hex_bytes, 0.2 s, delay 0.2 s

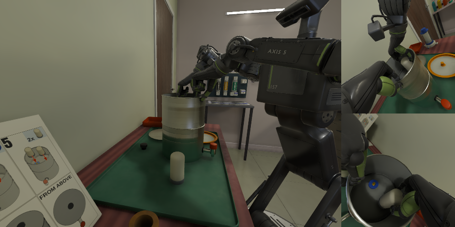R 75 106 724, 0 100 0, -100 0 -4, 29, tips 14 15 124, 15 76 125, 7 44 74, -10 40 66, -21 39 59. L 121 78 604, -17 97 20, 61 26 -75, 0, tips 16 -42 123, 17 -54 125, 6 -45 62, -10 -43 56, -22 -42 51. Base. Camera 359, 0 23 97, 100 -1 0

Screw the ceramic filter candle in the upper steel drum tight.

8057FF7F87DF7FBC6FDF68008008008008008008008017E17FE7FF7E180080E7F07FA804801800800800FFF800800800800800800800800800800800800800800800800800800
